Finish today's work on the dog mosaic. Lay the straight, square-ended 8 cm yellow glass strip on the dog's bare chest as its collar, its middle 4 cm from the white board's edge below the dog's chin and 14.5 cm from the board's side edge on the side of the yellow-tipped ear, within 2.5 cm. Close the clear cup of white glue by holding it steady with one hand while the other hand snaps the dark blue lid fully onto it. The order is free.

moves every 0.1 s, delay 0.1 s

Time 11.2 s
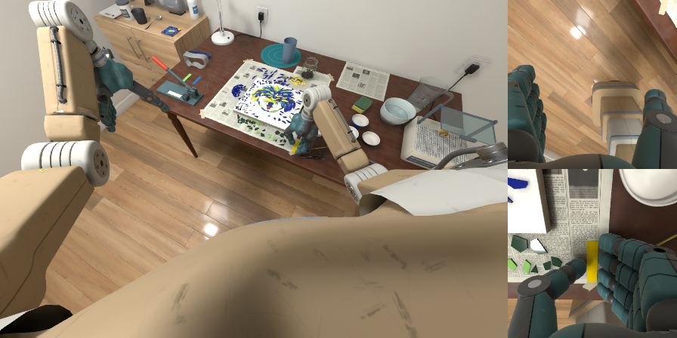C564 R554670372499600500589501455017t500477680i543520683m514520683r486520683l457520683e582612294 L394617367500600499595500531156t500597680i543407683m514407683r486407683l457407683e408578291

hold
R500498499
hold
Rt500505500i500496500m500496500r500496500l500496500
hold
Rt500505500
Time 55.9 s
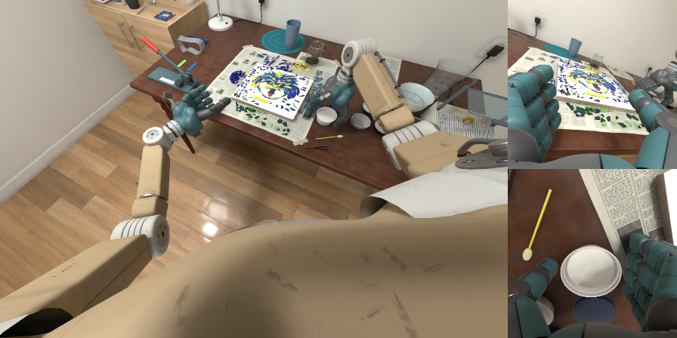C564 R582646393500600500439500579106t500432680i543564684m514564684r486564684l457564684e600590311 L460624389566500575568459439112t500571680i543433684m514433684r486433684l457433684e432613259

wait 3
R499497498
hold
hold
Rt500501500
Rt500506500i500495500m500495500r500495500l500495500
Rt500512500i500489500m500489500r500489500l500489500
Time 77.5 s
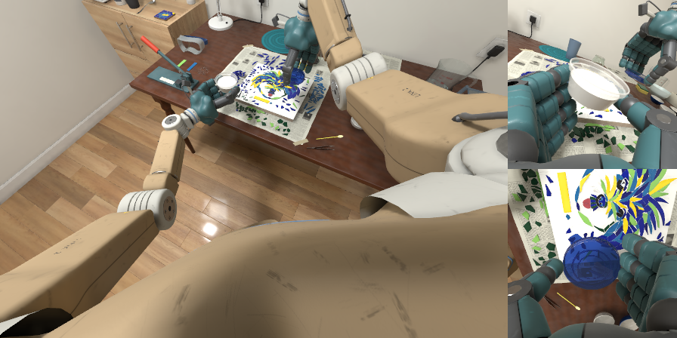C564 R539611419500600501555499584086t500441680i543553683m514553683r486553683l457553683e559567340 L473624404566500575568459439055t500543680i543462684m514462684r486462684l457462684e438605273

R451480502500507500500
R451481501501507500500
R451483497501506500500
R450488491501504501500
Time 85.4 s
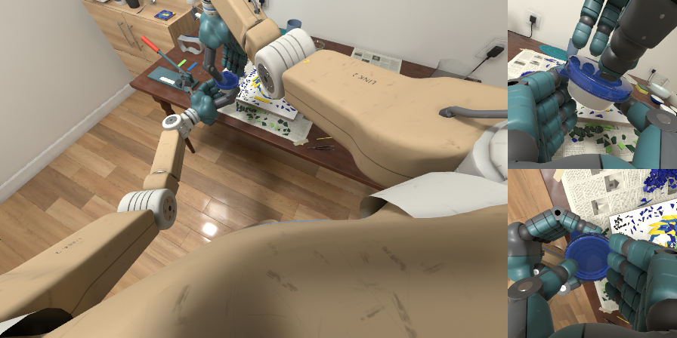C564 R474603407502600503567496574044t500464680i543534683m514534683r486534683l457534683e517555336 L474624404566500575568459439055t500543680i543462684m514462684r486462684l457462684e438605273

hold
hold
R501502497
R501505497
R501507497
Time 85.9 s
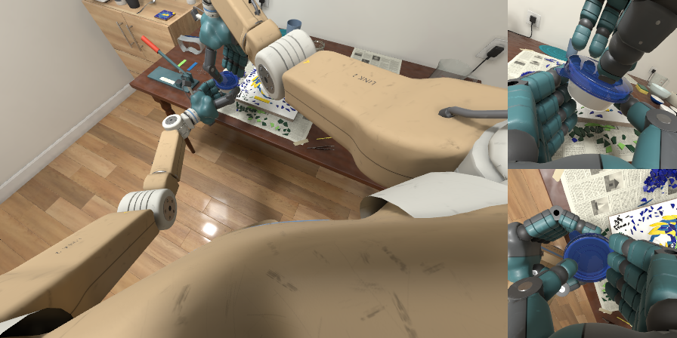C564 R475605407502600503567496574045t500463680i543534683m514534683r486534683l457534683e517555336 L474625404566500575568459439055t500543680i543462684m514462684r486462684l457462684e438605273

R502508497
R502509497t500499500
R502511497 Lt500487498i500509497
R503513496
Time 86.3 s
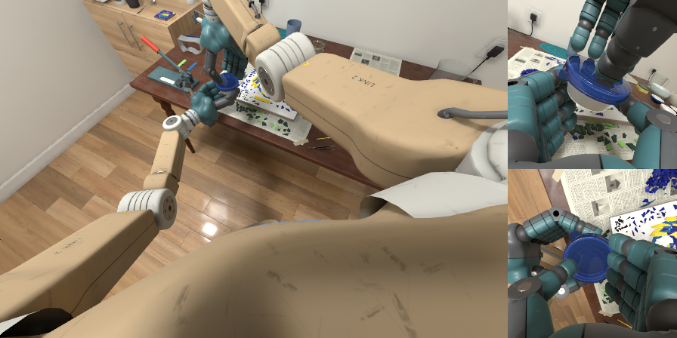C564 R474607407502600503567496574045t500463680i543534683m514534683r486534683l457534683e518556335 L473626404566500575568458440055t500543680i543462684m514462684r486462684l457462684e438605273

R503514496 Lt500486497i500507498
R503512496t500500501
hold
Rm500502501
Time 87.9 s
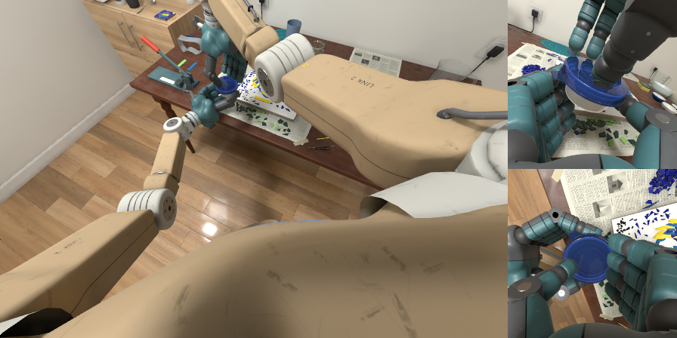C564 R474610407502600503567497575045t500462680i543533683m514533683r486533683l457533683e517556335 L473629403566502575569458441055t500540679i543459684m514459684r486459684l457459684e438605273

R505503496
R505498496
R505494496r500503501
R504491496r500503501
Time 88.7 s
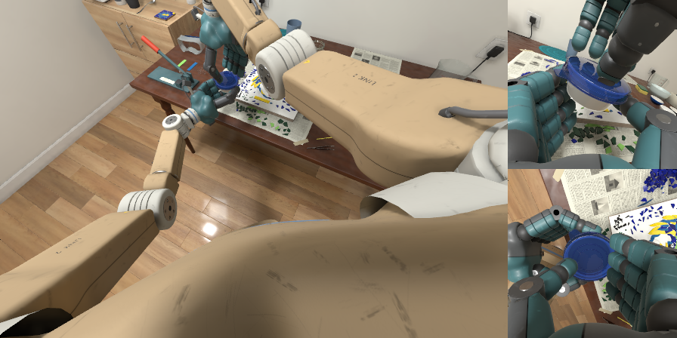C564 R475604407502600503567496574046t500463681i543535684m514535684r486535684l457535684e518555336 L474624404566499575568459439055t500542679i543461684m514461684r486461684l457461684e438605274

Rt500500499
Rt500498499i500501500m500501500r500501500l500501500
Rt500493499i500507500m500507500r500507500l500507500
Rt500487500i500512500m500512500r500512500l500512500
Rt500483500i500516500m500516500r500516500l500516500
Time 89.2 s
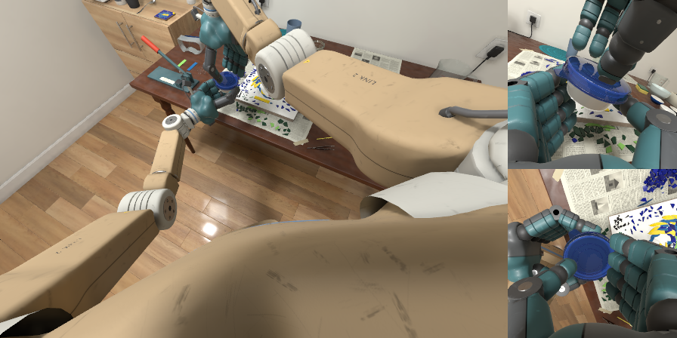C564 R475604407502600503567496574049t500461681i543536684m514536684r486536684l457536684e518555336 L474624404566500575568459439055t500542679i543461684m514461684r486461684l457461684e438605273

Rt500481500i500518500m500518500r500518500l500518500
Rt500481500i500517500m500517500r500517500l500517500
hold
hold
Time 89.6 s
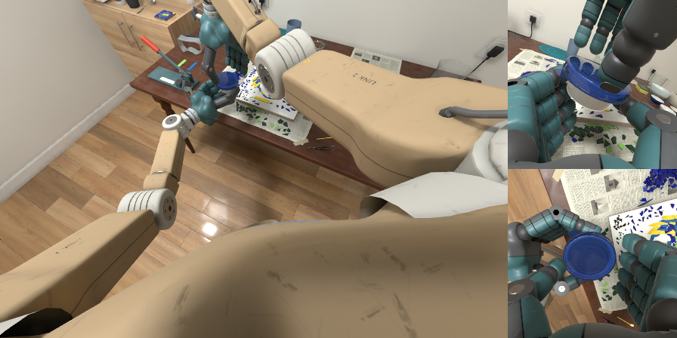C564 R475604407502600503567496574082t500446681i543554684m514554684r486554684l457554684e518555336 L474624404566500575568459439055t500542679i543461684m514461684r486461684l457461684e438605273

hold
hold
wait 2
R501500497
R501503497
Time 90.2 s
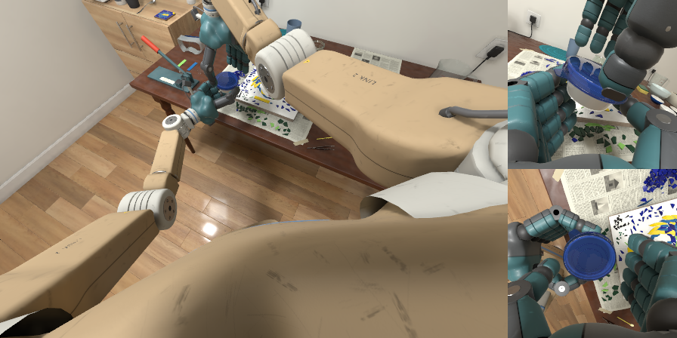C564 R475604407502600503567496574101t500435681i543562684m514562684r486562684l457562684e517555336 L474624404566500575568459439055t500542679i543461684m514461684r486461684l457461684e438605273

R501506497499500501500
R501508497
R501509497499500501500
R500510496499500501500
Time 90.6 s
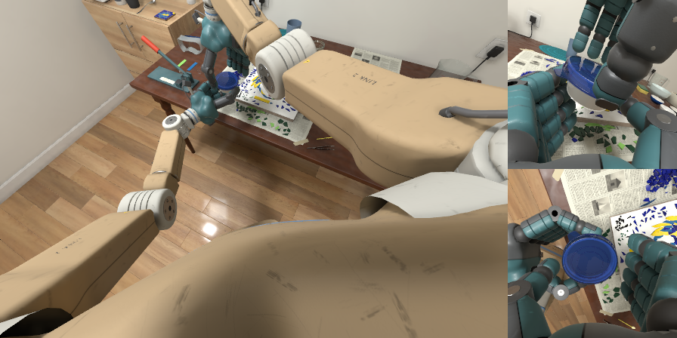C564 R475607407502600502567497574101t500435681i543562684m514562684r486562684l457562684e518555336 L474624404566500575568459439055t500542679i543461684m514461684r486461684l457461684e438605273

R500507497499500501500
R501503497
R501500497
hold
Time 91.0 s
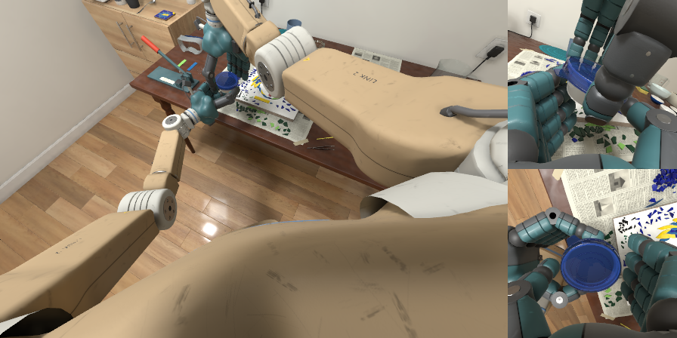C564 R474611407501600500567500574101t500435681i543562684m514562684r486562684l457562684e517554336 L474624404566500575568459439055t500542679i543461684m514461684r486461684l457461684e438605273

hold
hold
R502498495
Rt500501500i500498500m500498500r500498500l500498500
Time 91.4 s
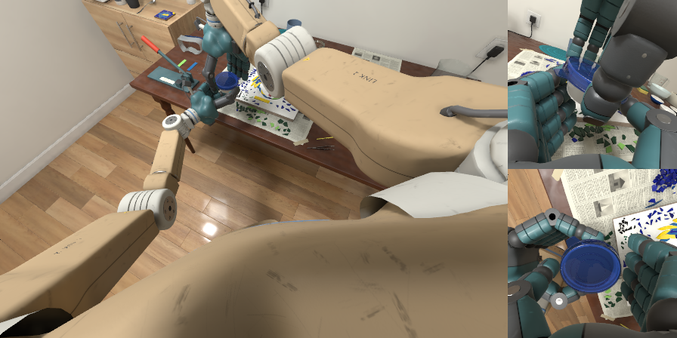C564 R474611407501600500567499574101t500435681i543562684m514562684r486562684l457562684e517554336 L474624404566500575568459439055t500542679i543461684m514461684r486461684l457461684e438605273

Rt500507500i500492500m500492500r500492500l500492500
Rt500511500i500489500m500489500r500489500l500489500
Ri500489500m500489500r500489500l500489500
Rt500497500i500488500m500488500r500495500l500488500
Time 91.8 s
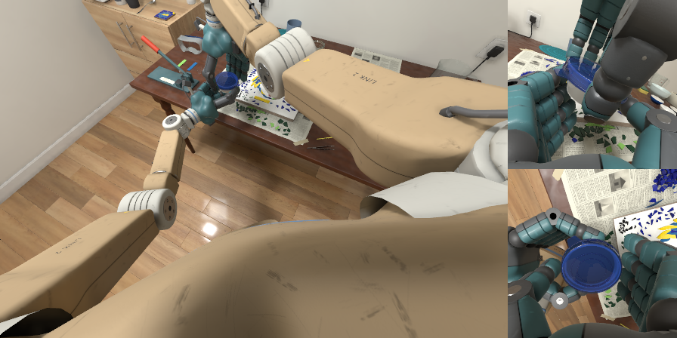C564 R474611407501600500567500574090t500439681i543555684m514555684r486555684l457555684e517554336 L474624404566500575568459439055t500542679i543461684m514461684r486461684l457461684e438605273

Ri500488500m500501500r500502500l500488500
Ri500489500
Rt500507499i500500499m500501499r500501499l500500499
Rt500513499i500498499m500499499r500499499l500498499
Rt500517499i500496499m500497499r500497499l500496499
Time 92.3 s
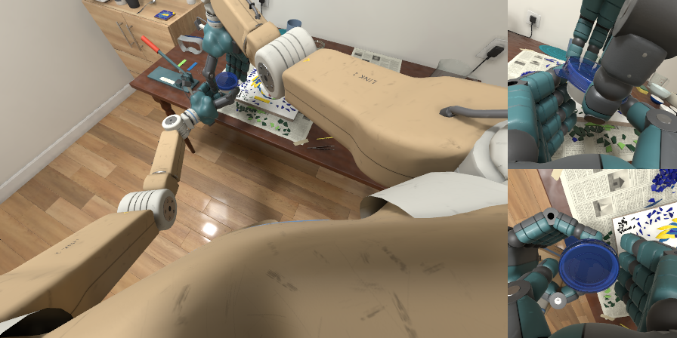C564 R474611407501600500567499574090t500435681i543551684m514551684r486551684l457551684e517554336 L473624404566500575568459439055t500542679i543461684m514461684r486461684l457461684e438605273

Rt500514500m500495500r500495500
Rt500514500i500493500m500493500r500493500l500493500
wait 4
R502497495
hold
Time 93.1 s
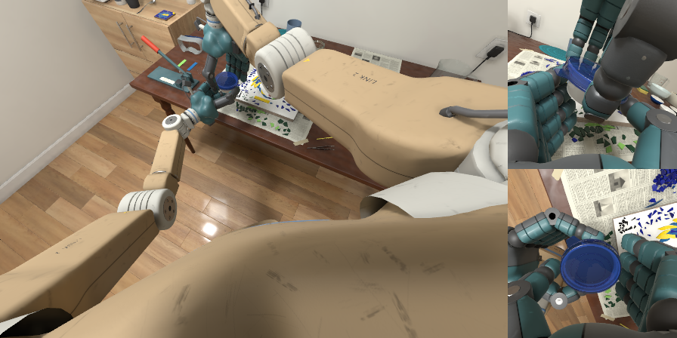C564 R474611407501600500567499574088t500439680i543552684m514552684r486552684l457552684e517554336 L474624404566500575568459439055t500542679i543461684m514461684r486461684l457461684e438605273

hold
Li500506499
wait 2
R502496496
R502495496
R501493496
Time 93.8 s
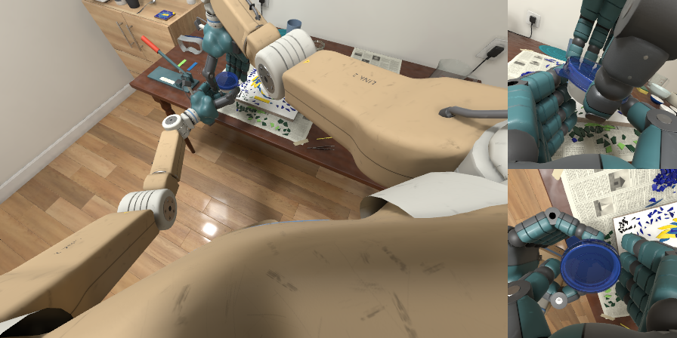C564 R474611407501600500567499574088t500439680i543552684m514552684r486552684l457552684e517555336 L474624404566500575568459439055t500543679i543462684m514462684r486462684l457462684e438605273

R501493496
hold
hold
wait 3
L500497498500500500500
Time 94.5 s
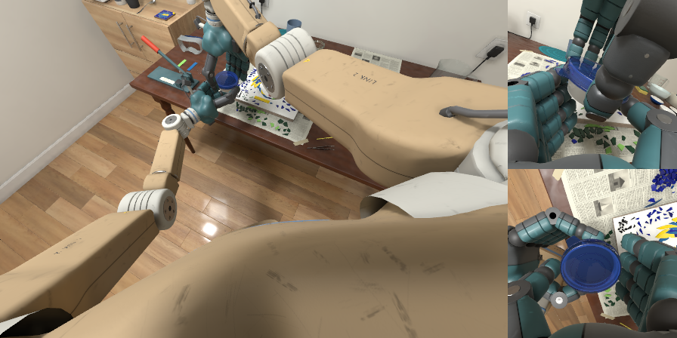C564 R474610407501600500567499574088t500439680i543553684m514553684r486553684l457552684e517555336 L474624404566499575568460439055t500543679i543462684m514462684r486462684l457462684e438605273

hold
hold
hold
L500497498
hold
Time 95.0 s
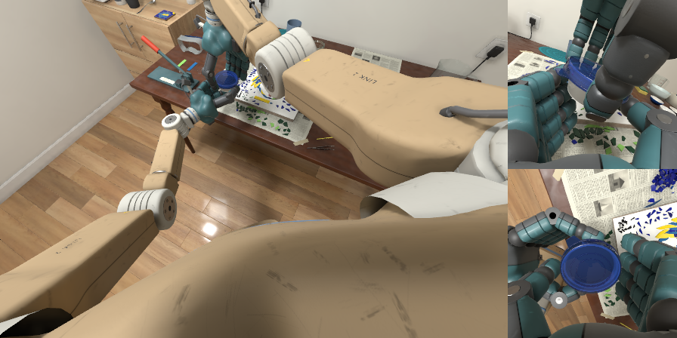C564 R474610407501600500567499574088t500439680i543553684m514553684r486553684l457552684e517554336 L473623404566499575568460439055t500543679i543462684m514462684r486462684l457462684e438605273

hold
hold
hold
L500497498
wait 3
Lt500491499i500503499m500504499r500504499l500504499
Lt500499500i500501500m500501500r500501500l500501500
Lt500501500i500499500m500499500r500499500l500499500
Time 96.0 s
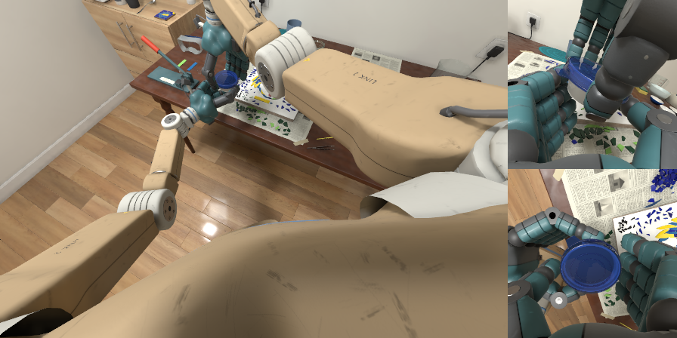C564 R474610407501600500567499574088t500439680i543552684m514552684r486553684l457552684e517554336 L473623404566499575568460439056t500543680i543462684m514462684r486462684l457462684e438605273

Lt500501500i500498500m500498500r500498500l500498500
Lt500501500i500498500m500498500r500498500l500498500
Lt500501500i500497500m500497500r500497500l500497500
Lt500507500i500491500m500492500r500492500l500492500
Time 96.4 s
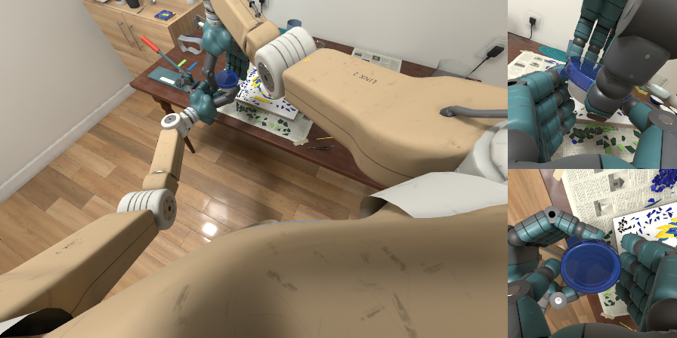C564 R474610407501600500567499574088t500439680i543552684m514552684r486553684l457552684e517554336 L473623404567499575568460439061t500546680i543460684m514460684r486460684l457460684e438605273

Lt500514501i500485500m500487500r500487500l500487500
Lt500522500i500483500m500483500r500483500l500483500
Lt500528499i500482500m500482500r500482500l500482500
Lt500528497i500486499m500486499r500486499l500486499
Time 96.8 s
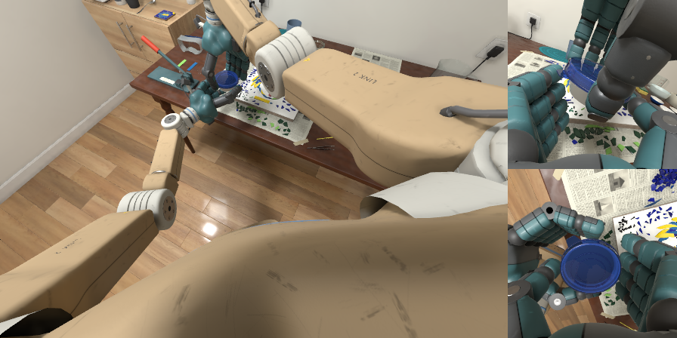C564 R474610407501600500567499574088t500439680i543552684m514552684r486553684l457552684e517554336 L473623404566499575568460439089t500560680i543445684m514445684r486445684l457445684e438605273

Lt500511499
Lt500499501
Lt500493501
L501499497
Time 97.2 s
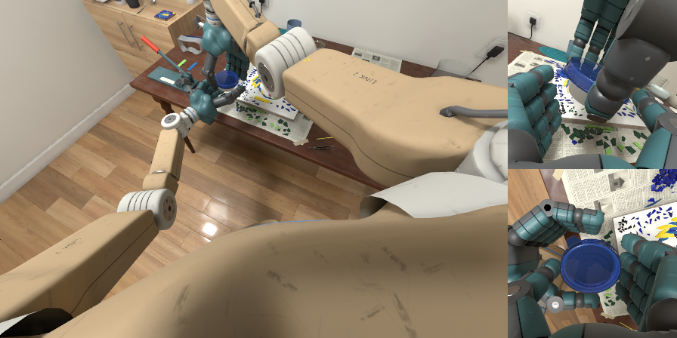C564 R474610407501600500567499574088t500439680i543552684m514552684r486553684l457552684e517554336 L473623404566499575568460439115t500575680i543434683m514434683r486434683l457434683e438605273

L502502497
L502503497499500500500
L501502498
L500501497
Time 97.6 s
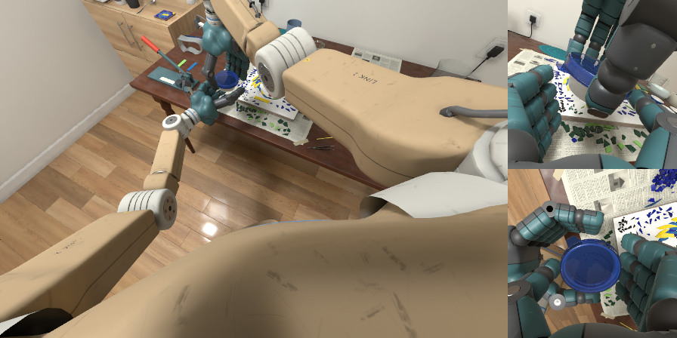C564 R474610407501600500567499574088t500439680i543552684m514552684r486553684l457552684e517554336 L474625404566500575568459439111t500570680i543434683m514434683r486434683l457434683e438605273

L498500496
L496500493
L492500488
R504497497 L488499484
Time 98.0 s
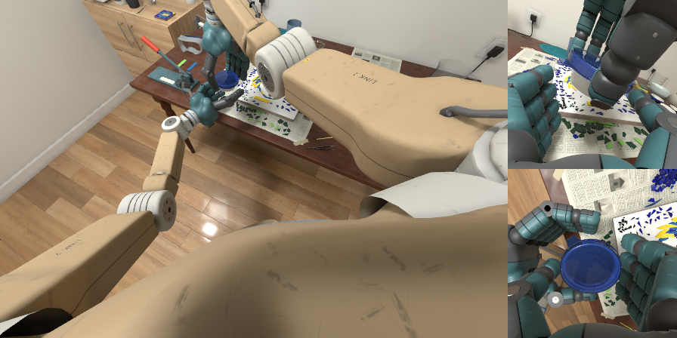C564 R474610407501600500567500574088t500439680i543552684m514552684r486553684l457552684e517554336 L472626402566500575568459439110t500570680i543434683m514434683r486434683l457434683e438605273

R508497499 L484498480
R515498503 L483498478
R525499506500499501500 L483499478
R533500508500497501500 L483498479
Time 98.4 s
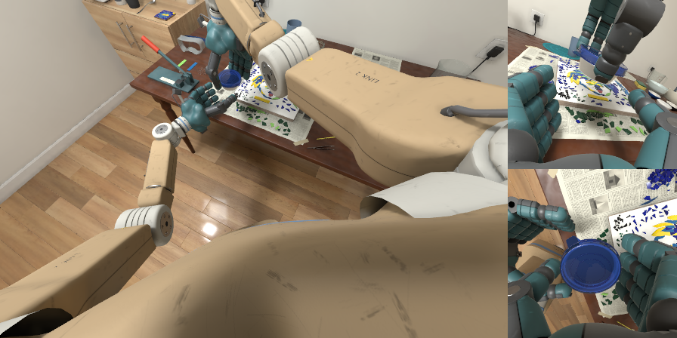C564 R478610409500600500567500575088t500439680i543552684m514552684r486552684l457552684e519554337 L465626394566500575569459440110t500570680i543434683m514434683r486434683l457434683e436610265

R539502506500494502500 L484498480
R543505502500491503500 L486498482
R545508498500489504500 L491499486
R546509495500487504500 L494498491
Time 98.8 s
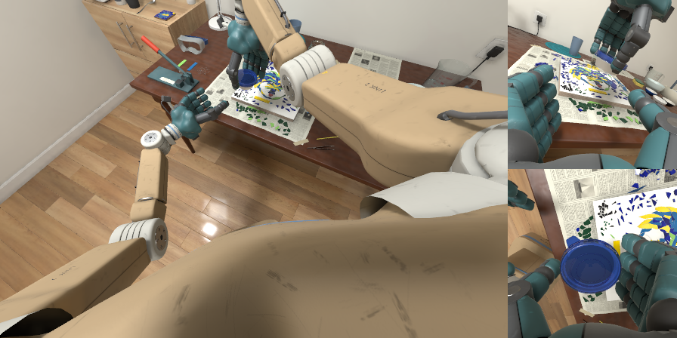C564 R495612412497600500558502581088t500439680i543552684m514552684r486552684l457552684e531563338 L458626386566500575568459440110t500570680i543434683m514434683r486434683l457434683e432614257

R547509494500485503500
R546509493500485502500
R546509493501485501500
R545508492502485501500
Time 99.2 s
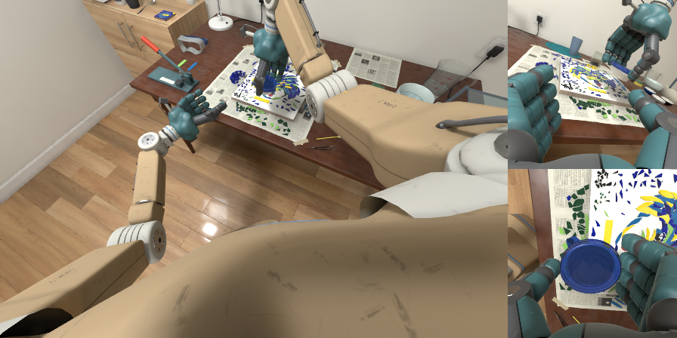C564 R516617410492600500538503592088t500439680i543552684m514552684r486552684l457552684e548575337 L457626385566500575568459439110t500570680i543434683m514434683r486434683l457434683e431615255

R545507491502484501500
R545507490502484500500
R544506489502484499500
R542506489501483499500
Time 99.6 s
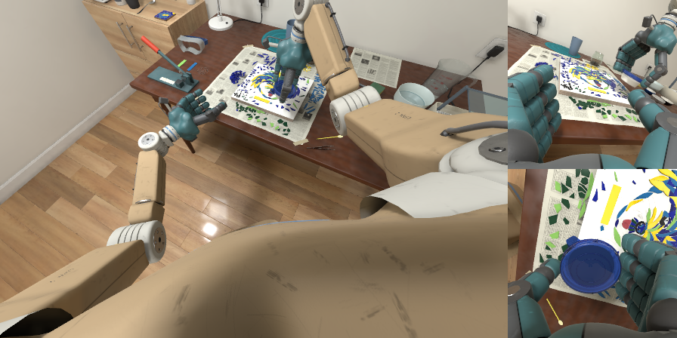C564 R535621407490600501514500599088t500439680i543552684m514552684r486552684l457552684e566582332 L457626385567500575568459439110t500570680i543434683m514434683r486434683l457434683e431615255

R542505488501483499500
R540505488501483498500
R539504488502483497500
R537504488501483497500
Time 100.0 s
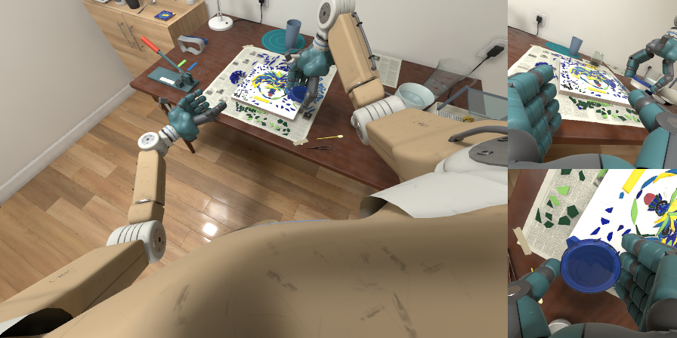C564 R554624402492600501487498599088t500439680i543552684m514552684r486552684l457552684e581585327 L457626385566500575568459439110t500570680i543434683m514434683r486434683l457434683e430615255

R536503487500483497500
R534503487500483497500
R533502487500483497500
R531502487500483497500
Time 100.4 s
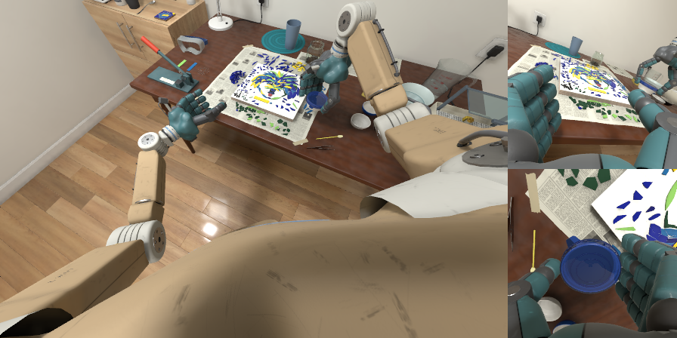C564 R569627397496600501461498592088t500439680i543552684m514552684r486552684l457552684e593585321 L456626385566500575568459439110t500570680i543434683m514434683r486434683l457434683e430615256

R529503488499485497500
R524506489499487497500
R516510492500491498500
R508513495500495499500
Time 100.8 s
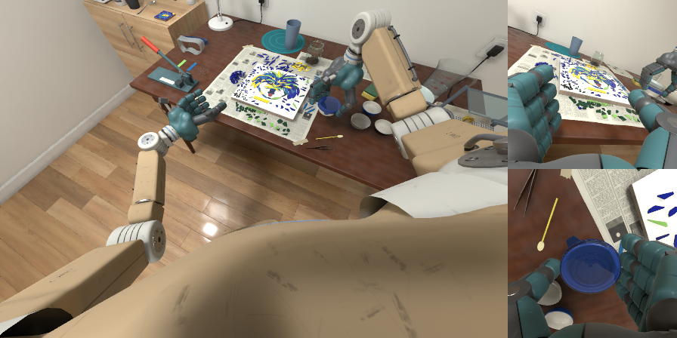C564 R581630393499600499441500581088t500439680i543552684m514552684r486552684l457552684e602583316 L456626386566500575568459439110t500570680i543434683m514434683r486434683l457434683e430615256

R504515497
R500515498
R499511499
R499505499
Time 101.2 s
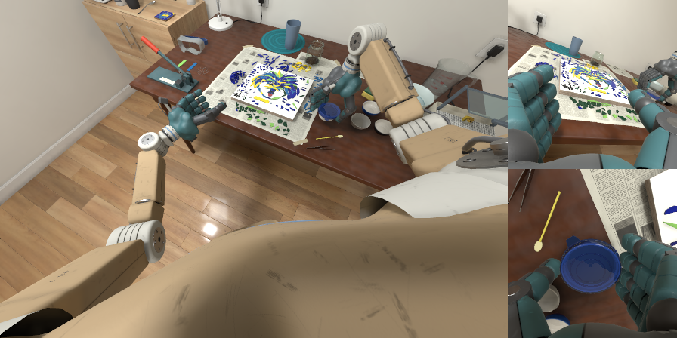C564 R583637392500600499439500579088t500439680i543552684m514552684r486552684l457552684e602586313 L456626386566500575568459439110t500570680i543434683m514434683r486434683l457434683e430615256

hold
R500498498
hold
hold
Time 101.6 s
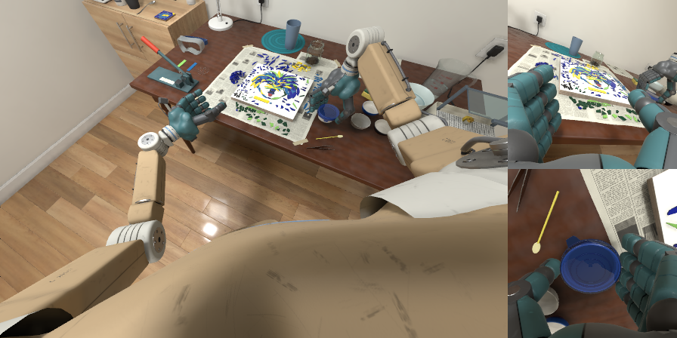C564 R583638392500600499439501579088t500439680i543552684m514552684r486552684l457552684e602587313 L456626386566500575568459439110t500570680i543434683m514434683r486434683l457434683e430615256

hold
hold
R498497500
hold
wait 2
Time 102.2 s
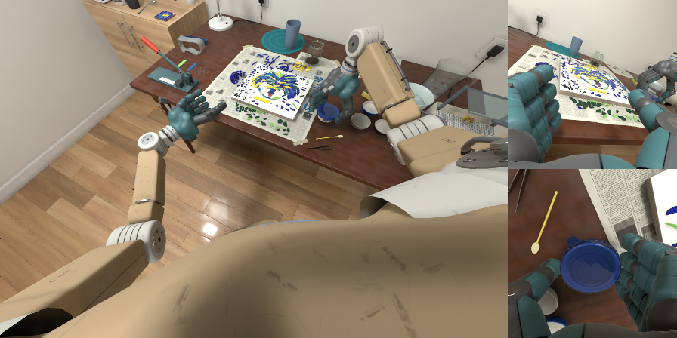C564 R582638393500600499439500579088t500439680i543552684m514552684r486552684l457552684e601587313 L456626386566500575568459439110t500570680i543434683m514434683r486434683l457434683e430615256

hold
R500499499
R499500499
R499502498
R500503498
R500503498
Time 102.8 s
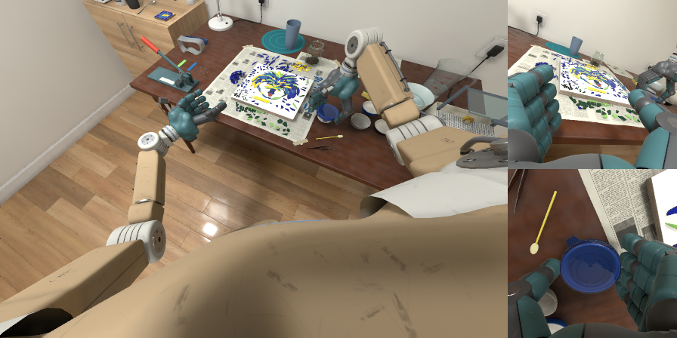C564 R582639393500600499439500579088t500439680i543552684m514552684r486552684l457552684e601587313 L456626386566500575568459439110t500570680i543434683m514434683r486434683l457434683e430615256

R499503499
R499503498
R499502498
R500502499
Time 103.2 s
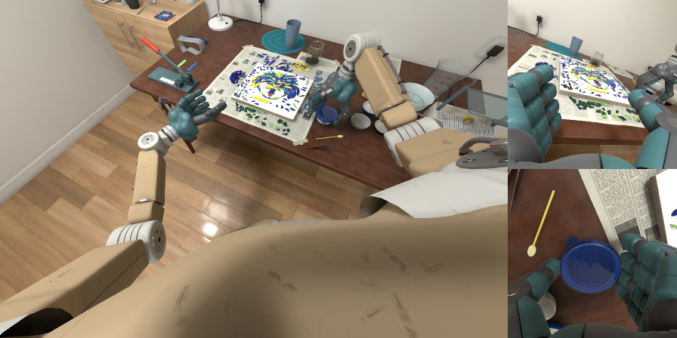C564 R582642393500600499439501579088t500439680i543552684m514552684r486552684l457552684e600588313 L456626386566500575568459439110t500570680i543434683m514434683r486434683l457434683e430615256

R500503499
R500503499
R499497498
R500497498
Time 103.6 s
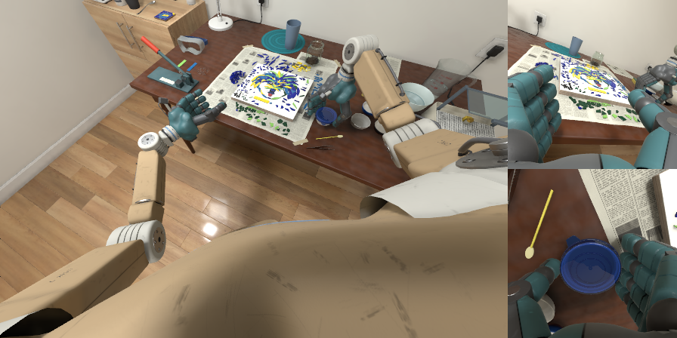C564 R582644393500600499439500579088t500439680i543552684m514552684r486552684l457552684e600589313 L456626386566500575568459439110t500570680i543434683m514434683r486434683l457434683e430615256

hold
R500498499
hold
hold
Rr500493499
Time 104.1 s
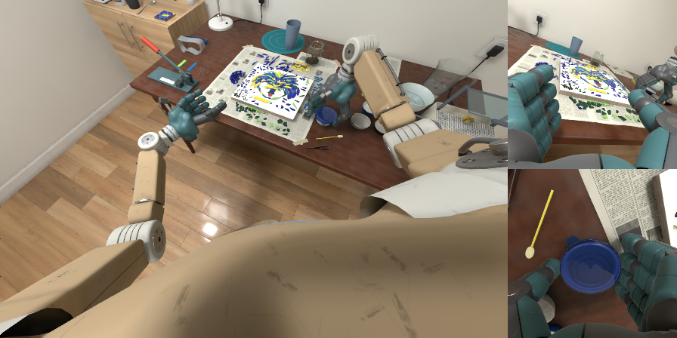C564 R582644393500600499439500579088t500439680i543552684m514552684r486552684l457552684e600589312 L456626386566500575568459439110t500570680i543434683m514434683r486434683l457434683e430615256

Rt500506501i500497500m500497500r500497500l500497500
Rt500499500i500501500m500501500r500501500l500501500
hold
Rt500499500i500502500m500502500r500502500l500502500
Rt500498500i500502500m500502500r500502500l500502500
